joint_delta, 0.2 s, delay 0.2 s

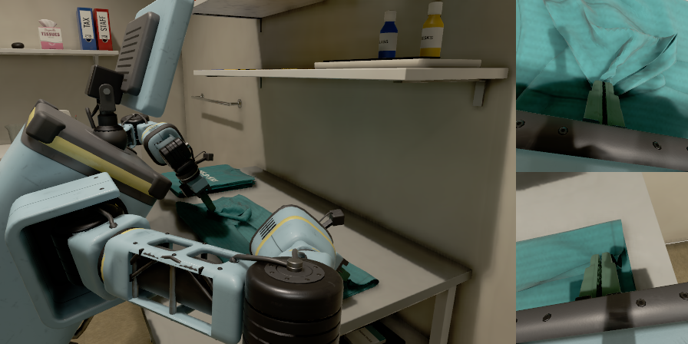R joints 136 69 -108 131 40 -63 77, 558 -294 812, 74 1 -67, 1 -100 0, 3. L joints 141 51 -101 141 68 -83 92, 455 187 828, 49 0 -87, 0 -100 0, 2. Torso joints 251. Base. Camera 55 -799 1236, 48 83 -27, 86 -50 0

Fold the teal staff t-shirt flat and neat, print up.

R498501500502499499501501 L498501500500504500499501 B500500500
